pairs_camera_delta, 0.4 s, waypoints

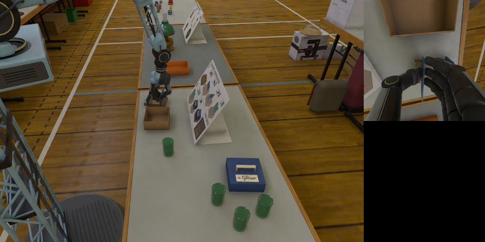R -129 -147 1508, -8 73 68, -99 -16 5, 0, tips 0 -13 174, 30 8 177, 0 8 178, -30 8 177. Base. Camera 893, -1 -79 -62

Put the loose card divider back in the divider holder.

position x=+0 y=+5 z=+4 grip=+1 thumb thumb_x=+0 thumb_y=+8 thumb_z=-3 index index_x=+0 index_y=-6 index_z=-3 middle middle_x=+0 middle_y=-7 middle_z=-3 ring ring_x=+0 ring_y=-6 ring_z=-2 | base forward=+0 left=+0 turn_left=+0.0
